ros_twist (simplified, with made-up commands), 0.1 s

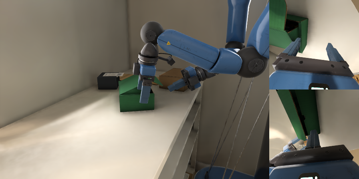R 421 -12 72, 90 10 -42, -42 -5 -91, 0. L 553 122 100, 15 -16 -97, -8 98 -18, 90. Base. Camera 563 788 342, 3 -95 -32, -100 -2 -3

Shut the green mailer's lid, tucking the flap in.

right_twist: {linear: {x: 0.127, y: 0.006, z: -0.024}, angular: {x: 0.00, y: 0.00, z: 0.00}}
right_gripper: {position: 0.000}
left_twist: {linear: {x: 0.004, y: -0.032, z: -0.085}, angular: {x: 0.00, y: 0.01, z: 0.09}}
left_gripper: {position: 0.090}
cmd_vel: {linear: {x: 0.000, y: 0.000}, angular: {z: 0.00}}
